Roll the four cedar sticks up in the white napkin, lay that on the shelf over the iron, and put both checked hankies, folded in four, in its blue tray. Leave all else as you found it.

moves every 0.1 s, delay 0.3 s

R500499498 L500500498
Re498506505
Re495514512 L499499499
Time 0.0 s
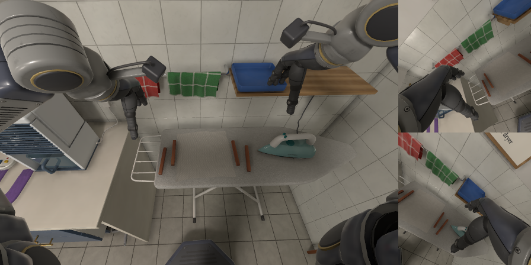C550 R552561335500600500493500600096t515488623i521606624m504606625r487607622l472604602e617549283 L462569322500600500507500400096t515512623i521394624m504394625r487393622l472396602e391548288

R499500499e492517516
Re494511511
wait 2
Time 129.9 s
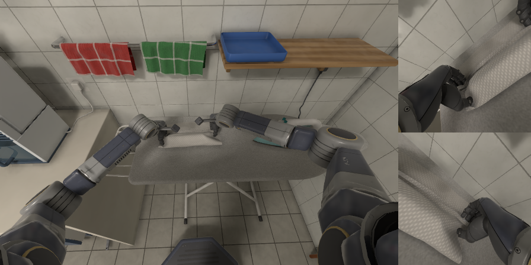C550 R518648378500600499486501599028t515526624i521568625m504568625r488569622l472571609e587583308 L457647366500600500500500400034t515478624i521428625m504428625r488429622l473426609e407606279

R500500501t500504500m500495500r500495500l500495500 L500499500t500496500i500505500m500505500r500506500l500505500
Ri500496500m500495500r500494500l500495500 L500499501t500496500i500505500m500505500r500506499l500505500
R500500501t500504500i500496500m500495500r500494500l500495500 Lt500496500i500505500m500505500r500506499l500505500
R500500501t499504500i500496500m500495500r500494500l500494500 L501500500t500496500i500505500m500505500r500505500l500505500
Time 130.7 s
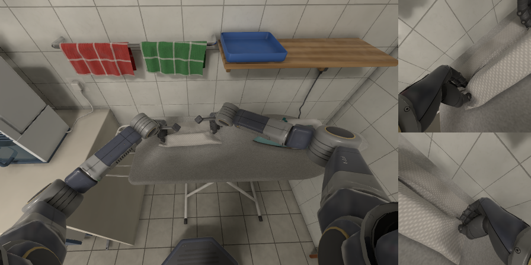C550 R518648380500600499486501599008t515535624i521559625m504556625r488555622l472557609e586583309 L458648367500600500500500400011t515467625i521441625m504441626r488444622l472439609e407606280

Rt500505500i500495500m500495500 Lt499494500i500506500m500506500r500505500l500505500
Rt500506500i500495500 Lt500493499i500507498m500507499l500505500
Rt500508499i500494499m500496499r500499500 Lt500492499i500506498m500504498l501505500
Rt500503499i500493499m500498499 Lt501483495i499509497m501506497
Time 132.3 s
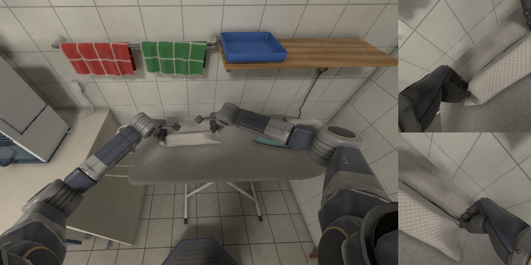C550 R518647379500600499486501599000t514542625i523551626m502550626r488547621l473549609e586582309 L458646367500600501500501400000t515461625i522448626m503451626r488453622l473452609e407606280

R501489494 L501490497502500500500
R501489494502500501500 L501490497
R501490495502500501500 L500491497501500500500
L500495498
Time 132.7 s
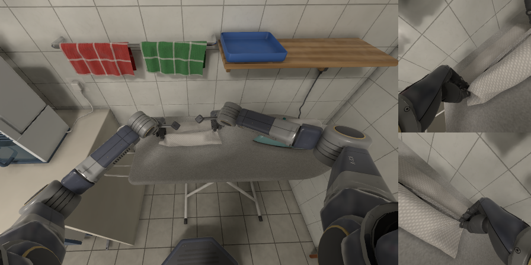C550 R518642377500600503486497599000t514543625i520553626m502550627r488547621l473549609e589581308 L458641366500600504501504400000t515461625i522448626m503451626r488453622l473452609e406606279

L500498499
hold
hold
hold
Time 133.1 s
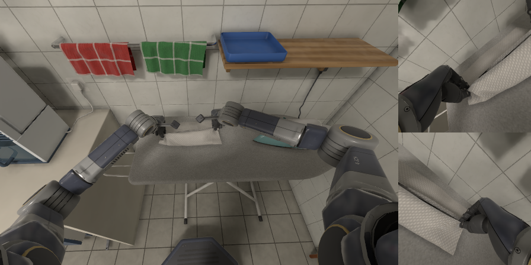C550 R518639376499600505486495599000t514543625i520553626m502550627r488547621l473549609e591580307 L458639365500600505501505400000t515461625i522448626m503451626r488453622l473452609e406605279

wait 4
R501492490502500500500e506503495 L500494493502500500500
R503484481503500500500 L500489487504500500500
R503483477504500501500 L500489484504500500500e494503490
R503487477504500501500 L500491483504500500500e494503490
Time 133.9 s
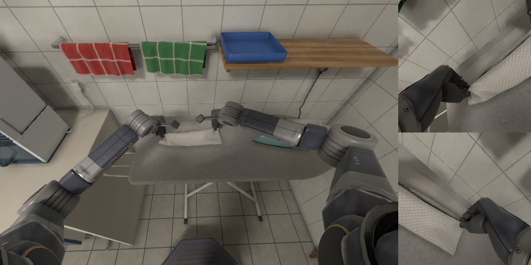C550 R519638375499600505486495599000t514543625i520553626m502550627r488547621l473549609e591580307 L458638365500600505501505400000t515461625i522448626m503451626r488453622l473452609e406605279

R503492478503500500500 L500494484503500500500
R502495478503500500500 L500497484503500500500
R501498478 L501500483
R502502477 L501501482
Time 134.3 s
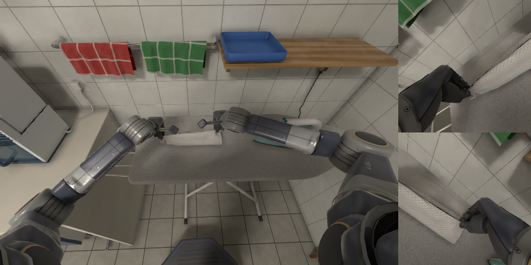C550 R520632366498599511486488598000t514543625i520553626m502550627r488547621l473549609e597580303 L458634359500599512501512401000t515461625i522448626m503451626r488453622l473452609e403607274

R502504476 L501503481
R502505477 L501505481
R501507478 L501506483
R501508481e503509491 L501507485e499504488
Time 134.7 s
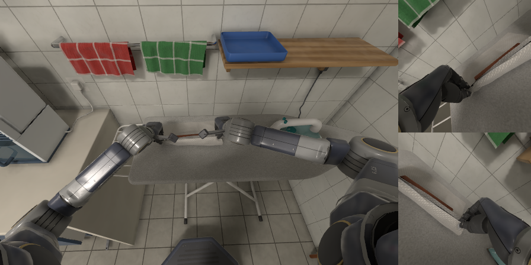C550 R521632356498599514486486598000t514543625i520553626m502550627r488547621l473549609e601581299 L458634352500599514501514401000t515461625i522448626m503451626r488453622l473452609e403611268

R501507484 L501507486499500500500
R501508486499500500500 L501507488
R501509487498500500500 L501507490498500501500
R501511488498500499500 L501508490
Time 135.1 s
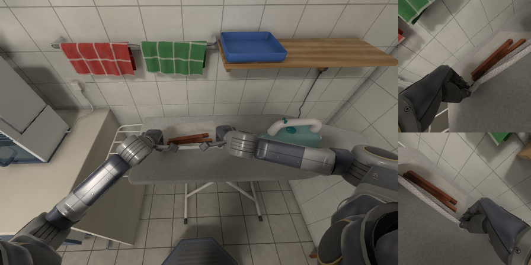C550 R521635348498599513486486598000t514543625i520553626m502550627r488547621l473549609e603585295 L459637345500599514501514401000t515461625i522448626m503451626r488453622l473452609e403614261

R501512489498500499500 L500509491498500500500
R501512490498500500500 L500510492
R500513492498500500500 L500510493498500500500
R500513494 L500510494
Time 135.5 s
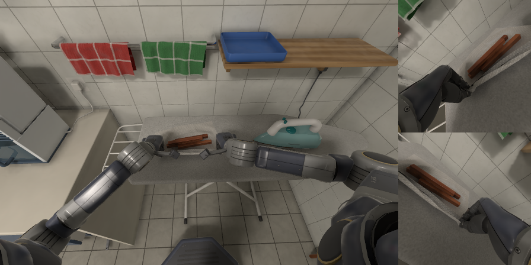C550 R522640342499599511486489598000t514543625i520553626m502550627r488547621l473549609e603587293 L459641340499599511501511401000t515461625i522448626m503451626r488453622l473452609e404616258

R500508497 L499506497499500500500
L500502498
hold
L500499499
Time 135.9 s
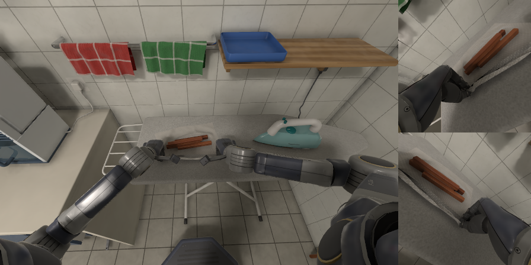C550 R522645340499600509486491599000t514543625i520553626m502550627r488547621l473549609e603589291 L460645338500600509501509400000t515461625i522448626m503451626r488453622l473452609e405617254

hold
hold
L499500499
hold
L499500499
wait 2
R499499499499500500500m503489495r500501500l500501500 L499499499t504468485l500499500
Rt503518492i501491496m502498497r499508501l498506501 L499499499499500500500t503480492i498508497m501500498r499493501l498493501
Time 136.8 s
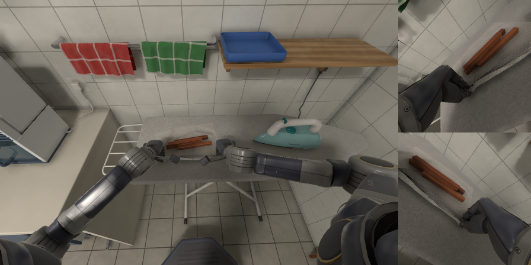C550 R522646340499600509486491599000t514543625i520553626m502550627r488547621l473549609e603590291 L459646338500600508501508400000t515461625i522448626m503451626r488453622l473452609e404617254

R500499499498500500500t501493499i501510500m501516501r499517502l497520502 L500498499498500500500t501504498i499488501m501487500r499483501l497480502
R500498499t500477499i501522499m500527500r499524501l499526500 L500499499498500500500t500521499i499478500m500476501r499473501l499474500
R500498499499499499500t500472499i499522499m500522499r500518500l502522499 L500499499t501526499i500477499m501474499r501481500
R500499499498499499500t500479500i500516499m500513498r501509499l502512498 L500498499499500500500t500520500i500483498m501484499r501490499
R500499499i500506500r501508499l501506499 L500498499498500500500t500508500i500493499r500494499l502494499
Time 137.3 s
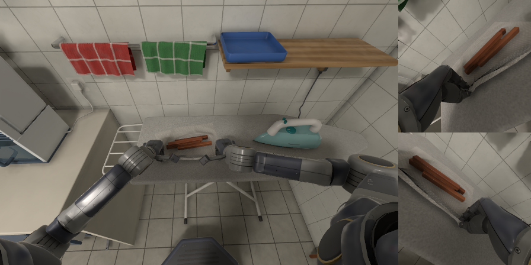C550 R522646340499600507486493599000t515543625i521555626m504554626r487555622l471556611e603589292 L459645338500600507501507400000t514460624i521446627m503447625r487445622l471443611e404617255

R500499499499500500500t500498500 Lt500501500m500499500
R500498500499500500500 L500499500499500500500l501497500
R500498500498500500500 L500499500498500500500
L500499499
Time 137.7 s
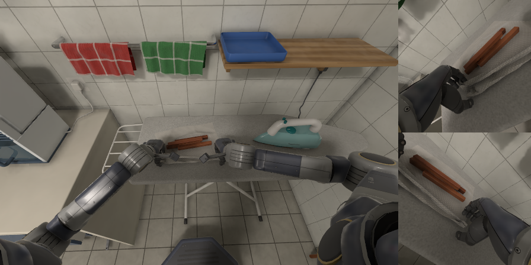C550 R522645340500600504485496599046t515516624i521577625m504577625r487573622l472579609e603588293 L459645338500600504501504400046t515484624i521423625m504423625r488425622l472423609e404616256

R500499499499500500500 L500499499499500500500
R500499499498500500500 L500498499498500500500
hold
hold
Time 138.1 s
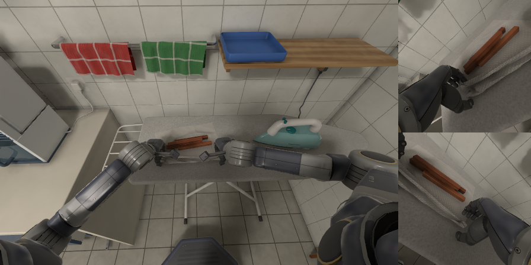C550 R522645340499600502485498599047t515516624i521578626m504578625r487578622l472580609e603587293 L459645338500600502501502400046t515484624i521422625m504423625r487422622l473420609e404616258

hold
L500496496
L500493492
L500492490e496497500
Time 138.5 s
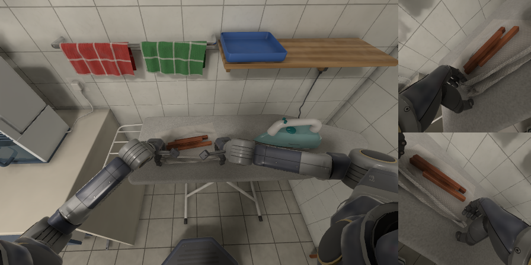C550 R522645340500600500485500599047t515516624i521578626m504578625r487578622l472580609e603587294 L459645338500600500501500400046t515484624i521422625m504423625r487422622l473420609e404616259

L501492489
L501492489
L501493488
L501494487
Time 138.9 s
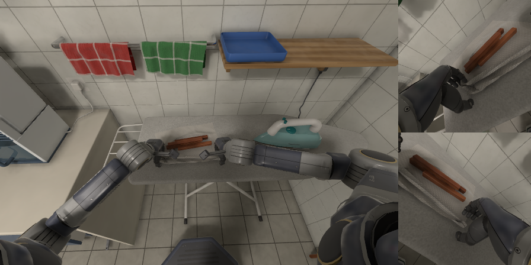C550 R522645340499600500485500599047t515516624i521578626m504578625r487578622l472580609e603587294 L459642335500600500501500400046t515484624i521422625m504423625r487422622l473420609e403615258

L501495486
L502497486
L502499486
L501500485
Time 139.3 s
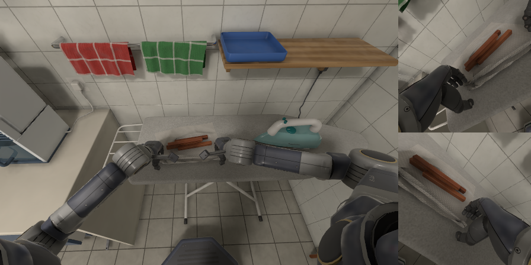C550 R522644340499600500485500599047t515516624i521578626m504578625r487578622l472580609e603587294 L460639330500600500501500400046t515484624i521422625m504423625r487422622l473420609e403615256

L501501485
L502502486
L502503486
L502504487
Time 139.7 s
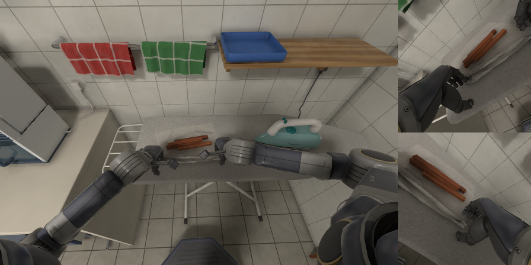C550 R522645340499600500485500599047t515516624i521578626m504578625r487578622l472580609e603587294 L460639324500600500501500400046t515484624i521422625m504423625r487422622l473420609e403617252

L502504488
L502505489
L502505490
hold
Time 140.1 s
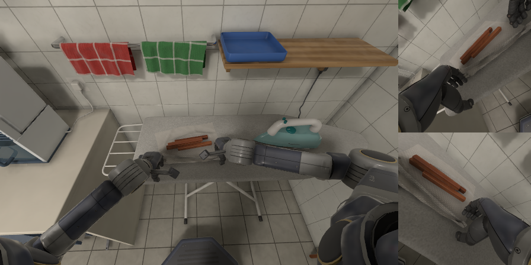C550 R522644340499600500485500599047t515516624i521578626m504578625r487578622l472580609e603587294 L461640319500600500501500400046t515484624i521422625m504423625r487422622l473420609e402617248

hold
hold
R498495501499500500500t500509500i500491500m500492500r500491500l500492500 L499497507499498500500t500492500i500508500m500508500r500509500l500507500
R497491502t500513500i500488500m500488500r500488500l500489500 L498494515499496500500t500488500i500512500m500512500r500512500l500511500
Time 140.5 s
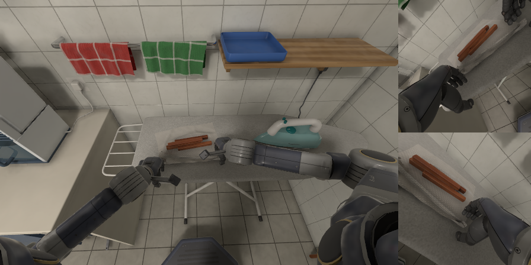C550 R522644340499600500485500599047t515516624i521578626m504578625r487578622l472580609e603587294 L462642315500600500501500400046t515484624i521422625m504423625r487422622l473420609e402617245

R497491503t500512500i500487500m500488500r500488500l500489500 L498494518500495500500t500489500i500512500m500512500r500513500l500511500
R497493503499500499500t500510500i500487500m500488500r500487500l500488500 L497495519500495500500t500490500i500512500m500512500r500513500l500511500
R497494503t500509500i500494500m500495500r500494500l500494500 L497495519499495500500t500491500i500506500m500507500r500506500l500510500
R496496503t500503500i500494500m500495500r500494500l501494500 L498496518500495500500t500492500i500506500m500505500r501505499l500506500
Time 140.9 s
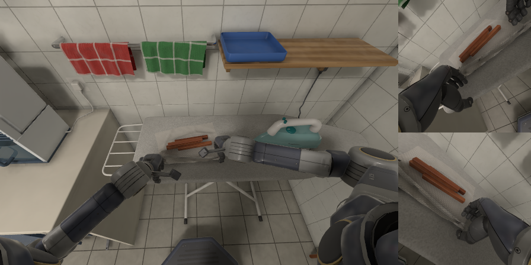C550 R521643340499600499485501599032t515523624i521570626m504571625r487570622l472573609e602585295 L462641319500600499504499400033t515477624i521429625m504430625r487430622l472427609e404618248

R496498503t500503500m500496500l501496500 L497497518500495500500t500498500i500504500m500503500l500504500e502496519
R496500503t500501499i500497499m500499499 L497498519500495500500t500499500i500501500m499500500r500502500e501494519
R496501504499500500500t501511497i499493498m500497499 L498500521500496500500t500495498i500504498m500502499e502494519
R495501504t500501500i500499500m500499500 L497501522500497500500t500498500i500501500m500501500
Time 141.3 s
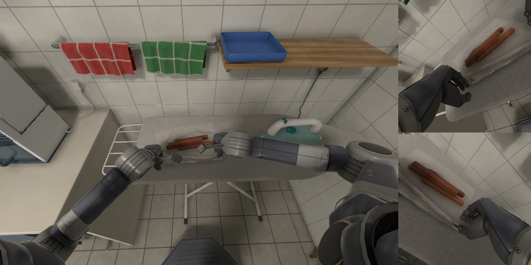C550 R520640342500600498485502599011t515534624i521559626m504561625r487560622l472563609e600584298 L460639327500600498512498401010t515466624i521440626m504441625r487441622l472439609e408619256

R495500504t500508497i500496498m500497499 L497502523499497500500t500496498i500504499m500502499
R495501504500499500500t501514495i500493497m500495498 L497503524499497499500t501489496i500507498m500503499
R496502503t500499500i500501500m501500500 L497504523500497499500t500501501i500499500m500500501
R497502502m500501501 L497504520500497500500t500499500i500501500m501500500
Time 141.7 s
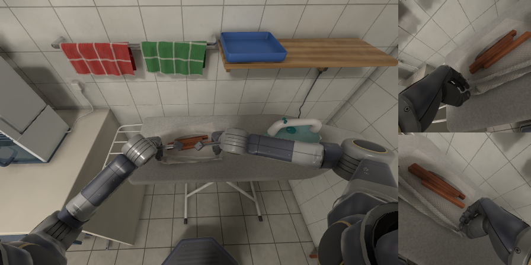C550 R518641344500600497485503599001t516540623i521554625m504557625r487557622l473559609e598584300 L459639337500600497518497402004t515462623i521444625m504443625r487443622l472441610e409617264

R498501501t500493503i500503501m500503502 L498504515499497500500t500503501i500499500m500499500
R498502501 L499505509499498500500t500503501i500498501m500499500
R499504500499499500500 L500506504500499500500
R500506499 L500507501
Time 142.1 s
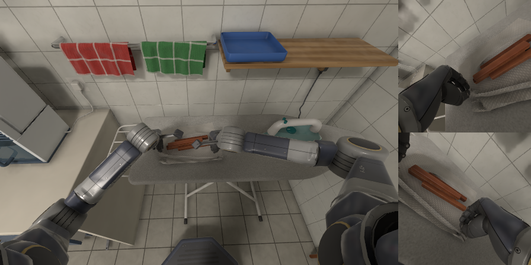C550 R516642346501600497484503599000t515541622i521554625m504556624r487557622l473559609e597584301 L458641347501600496523496403000t515460623i521445625m504444625r487443622l472441610e410614271

R501507499500500500500 L500507499e499500499
R500507499 L499508499
R500507499 L499507500
R500507499e499507497 L500506499
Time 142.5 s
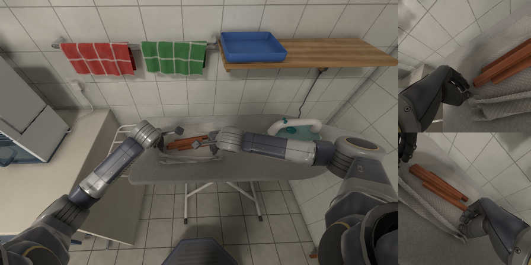C550 R515644346501600496483504599005t515536625i521556625m504557626r487557622l473559609e596584301 L458644350501600495525494403004t515462624i521444626m504443625r487443622l472441610e411614272

R500505499 L501505499
R500504499 L501504499
R500503499 L500503499
R500502499 L500503498
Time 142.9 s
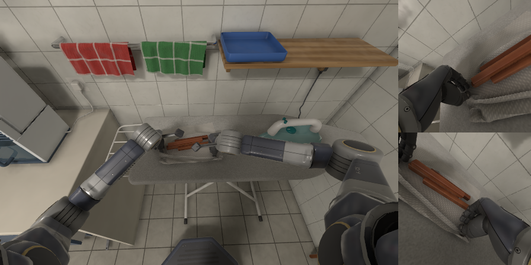C550 R515647346501600496483504599005t515536625i521556625m504557626r487557622l473559609e596587300 L457647350501600495525494403004t515463624i521444626m504443625r487443622l472441610e411615271

hold
Li500499500
hold
hold
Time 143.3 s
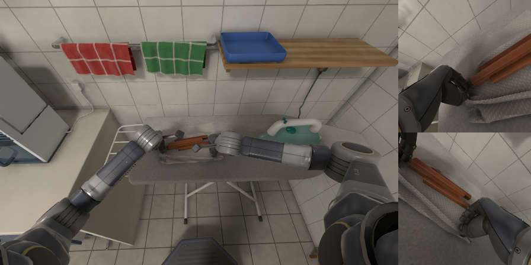C550 R515648347500600496484504599005t515537625i521556625m504557625r487557622l473559609e595588300 L457648351501600495525495403004t515463624i521444625m504443625r487443622l472441610e411615271

Ri500501500
R500502498t500492500i500510500m500509500r500508500l500507500 Lt500510500i501488500m500490500r500491500l500493500
R501502497t500481499i500518500m500520499r500512499l500511500 L501503496t500518501i501477500m500479500r500485500l500487500
R501502496t500469498i500524500m500528498r500523500l499520500 L501502495500500500500t500524500i501467498m500470499r500480500l500480500
R501502496501500500500t500469498i500526500m500527498l500516500 L500502496t500521500i500467498m500472499l500486500
R500502497t500477497i500523499m501520498l500513499 L500503497t500511500i500475498m500479499r500490500l501489499
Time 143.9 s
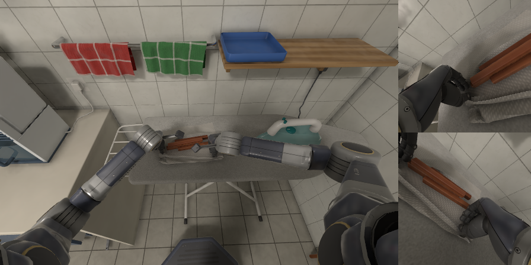C550 R515648346500600496484504599011t515535624i521560625m504561625r487561622l473563610e595588300 L458648351501600495525495403012t515467624i521441624m504439624r487438622l472437610e411615271

R500502496t500485498i500517499m500508500 L500502497t500503500l501494499
R500502497t500507502i500495501m500498502r500497500l500498500 L500502497t500499500i500496500
R500501497t501525502i500482500m500490502 L500502497500500500500t500494500i500505502m500494502
R501501495t502536499i500476499m500487501l500497500 L500501496t500487499i499513503m500502503
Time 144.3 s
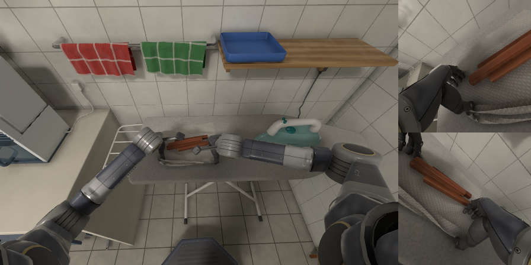C550 R515648345500600497483503599073t515501622i521586624m504592623r487581622l472583609e596588300 L458648349501600496525496403066t515490624i521405622m504411622r487420622l472418609e411616270

R501502494500500500500t502528497i500482498 L500502495t501478497i499519502m500507502
R501502495t501517496i500489498m500489499r500494500l500495500 L501502495t502472493i499520500m500511500
R500501495t500504499i500493500m500489500r500489500l500490500 L501503494499499500500t501482495m500510500r500501500l500501500
R500501494t499497501r500489500l500489500 L501503494t499521503i501500501m500504501r500499500l499500500
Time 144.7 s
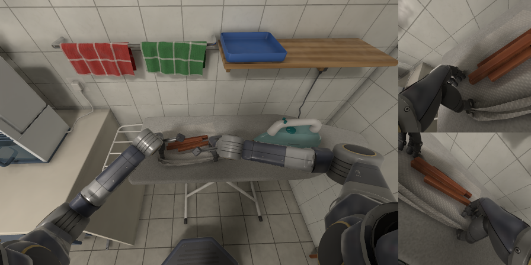C550 R516648344500600498483502599033t516528623i521568624m504583624r487578622l472580609e597588299 L458648348501600497525497403056t515480624i521411625m505409624r487418622l473416609e412617269

R500501494t499493502i500499501m500494501r500491500l500491500 L501503494499500500500i501496501l500499500
R501501494t499494502i500500501m500495501r500494500l500494500 L501503494i501495501
R501501495500500500500t499495502r500495499l500496500 L501503495
R500502496t499496501l500497500 L501503495499500500500i501498500m499501501
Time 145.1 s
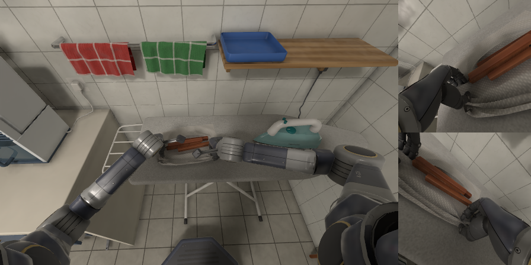C550 R516648342500600499483501599017t517535621i521560624m504574624r487567622l472569609e597588298 L459648347501600498525498403038t516473623i521421625m504418625r487418622l472416609e412617267

R500502495m500497500r500497500l500497500 L501503495
L501503495
Rt500498501 L501503496i500501500
Li499502500m500503500
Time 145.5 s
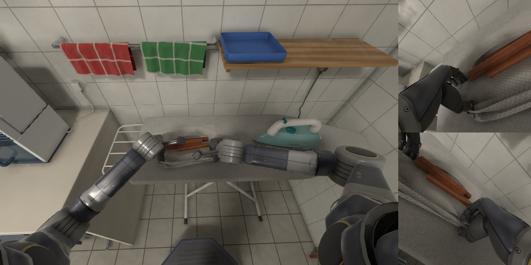C550 R516648342500600499483501599023t515528623i521560625m504572625r487562621l472564609e598589298 L459648346500600499525499403056t515488625i521416626m504417625r487417622l473415609e412618266

R500502497t500491501i500515501m500504500r500515500l500511501 Lm500504500
Rt500486500i500522501m500512500r500522500l500519500 Lm500505500
Rt500487500m499514500 Lm500505500
Rt500491500i500516500m499513500l501512499 Lm500505500
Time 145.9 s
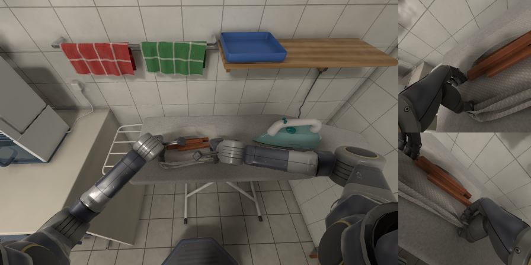C550 R516648341500600499483501599025t515526624i521561625m504571625r487560622l472562609e598589298 L459648345500600499525499403056t515488625i521417626m504415626r487417622l473415609e412618266

Rt500497500i500512500 Lm500505500
Ri500510500m500505500
hold
Rm501501501
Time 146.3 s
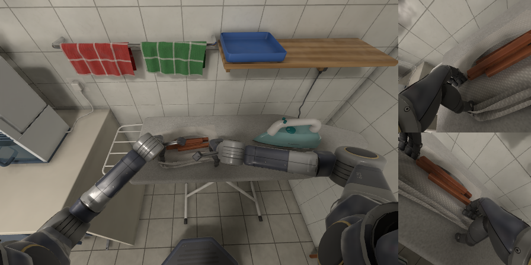C550 R516648341500600499483501599056t515512625i521580625m504585625r487582622l472583609e598589298 L459648345500600499525499403055t515488625i521418626m504417625r487417622l473415609e412618266

Ri501504500m501499501
Ri501503500m500498501
Ri500501500m500497501 Lm501503500
Ri500499500m500497501
Ri500498500m500497501 Li501500500m501502500
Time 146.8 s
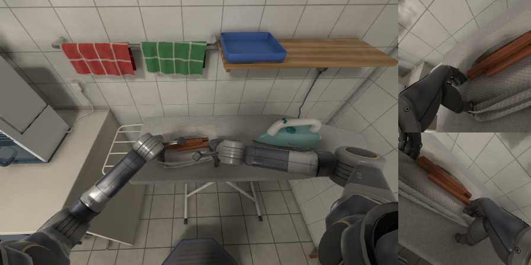C550 R516648341500600499483501599060t515512624i521586625m504587625r487582622l473584609e598589298 L459648345500600499525499403055t515488625i521418626m504419625r487417622l473415609e412618266

Ri500498500m500496501 Lt500503500i501497500m500498500r500497500l500497500
Ri500498500 L501503496t500512500i500487500m500488500r500489500l500490498
Ri500498500m501496500 L501503495t500520500i500476499m500476500r500481500l499485495
Ri500498500m501495500 L501503496t500521498i500471495m500470498r500480499l499485494
L500503497499500500500t500513498i500478493m500473497
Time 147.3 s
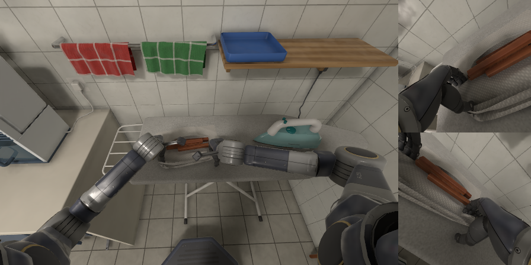C550 R516648341500600500483500599058t515512624i521585625m504585626r487582622l473584609e598589298 L459648345500600498525498403057t515489625i521417625m504419625r487416622l473413609e412618266

Rm500494500 L500503497i500495498m500479497l500496498
L500502496i500502501m500488498e498499499
R500502497 L500501495500500500500m500495500e497499499
L500500496i500503501m500501501e499500499
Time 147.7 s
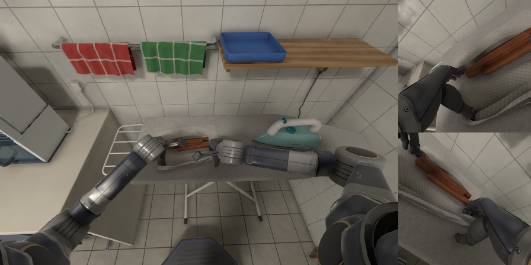C550 R516648341500600500483500599056t515512624i521582625m505584625r487582622l473584609e598589298 L460648344500600498525498403096t515512623i521390623m504388623r487394621l471396603e412619265

Ri499500500m500495500 L501500496i500503501m500508502
L501500496i500504501m500511502
L501500495i500503501m500511502
L501501495m500511502
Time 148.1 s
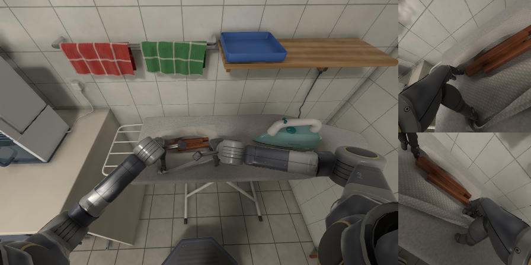C550 R516648341500600500483500599055t515512624i521582625m504582625r487582622l473584609e598589297 L460649342500600499525499403096t515512623i521392623m504382623r487394621l472396602e412619264

L501501495m499509502
Ri501500500 L501501495i500499500m499509502
L501502495m500508502
Rm499497499 L501502495m500508502
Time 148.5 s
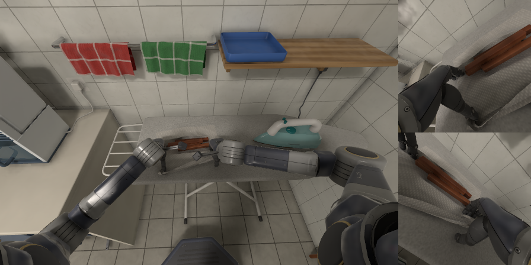C550 R516648341500600500483500599055t515512624i521582625m504581625r487582622l473584609e598589297 L460648341500600499525499403096t515512623i521395624m504390624r487393621l472396602e412619263

L501502495
L502502495m500508502
Rm500499500
Rm501502501
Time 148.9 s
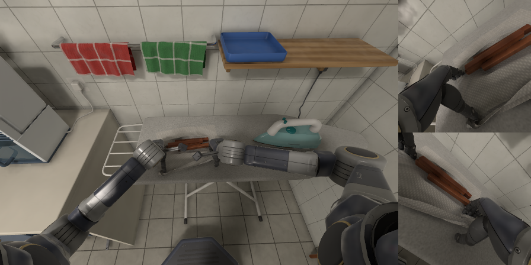C550 R516648341500600499483501599054t515512624i521582625m504580625r487582622l473584609e598589297 L460648340500600500525500403096t515512623i521394624m504393625r487393621l472396602e412620262

Ri499499501m501503501
hold
Ri499499500m500503500 L500502498
R501502495m500503500 L500501498
R502502491 L500499498
R502502490i500498500
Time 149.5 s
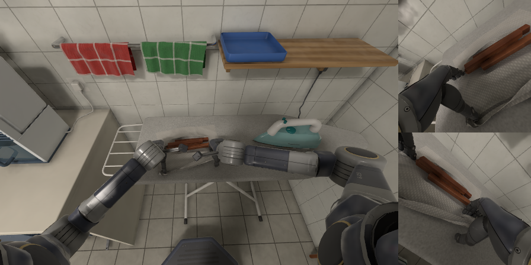C550 R516648341500600499483501599055t515512624i521582626m504581625r487582622l473584609e598589298 L461648339500600500525500403096t515512623i521394624m504394625r487394621l472396602e412620261

R502502490i500498500 L500499498
R501502491m500498501 L501499498500500500500m500503500
R501501493m500497501 L501499497m500501500
R501499495m500495501 L501499495m500497499
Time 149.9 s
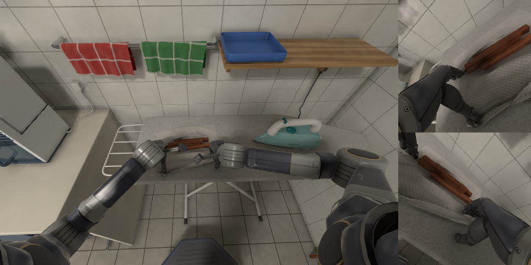C550 R517648338500600500483500599057t515512624i521583625m504585625r487582622l473584609e599589296 L461648339500600499525499403096t515512623i521394624m504397626r487393621l472396602e412620261

R501496496m500494500 L501499493m500495499
R500491498i501501500m500495500 L502500492
R500487499m500499499e500497502 L502500492m500497500
R500490499m500501499 L501499494
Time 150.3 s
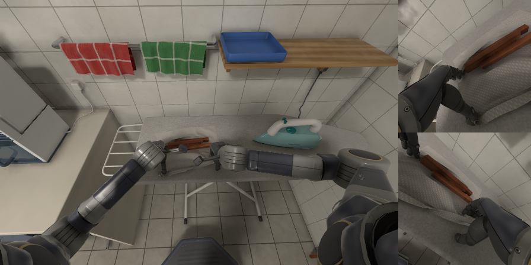C550 R517648336500600499483501599055t515512624i520581625m504583626r487582622l473584609e599589296 L461647337500600499525499403096t515512623i521394624m504397626r487393621l472396602e413620261

L500499497
Rm500501500
R500500499
Rt500503500i500497500m500497500r500497500l500497500
